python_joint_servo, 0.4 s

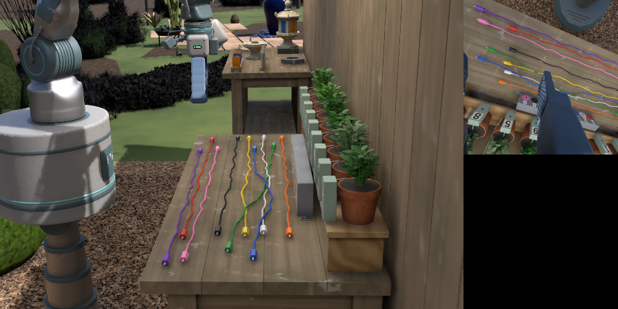R joints 33 20 105 0 55 -33, 456 -276 304, 0 0 -100, 0 100 0, 90. Torso joints 281. Base. Camera 522 -1647 610, 0 95 -31, 100 -1 -3
arm.servo_j([0.576, 0.344, 1.835, 0.001, 0.963, -0.577])
arm.gripper.move(0.090)
torso.move(0.281)
base.move(0.000, 0.000, 0.000)

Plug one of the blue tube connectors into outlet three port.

arm.servo_j([0.577, 0.337, 1.842, 0.001, 0.961, -0.577])
base.move(0.077, -0.048, 0.000)
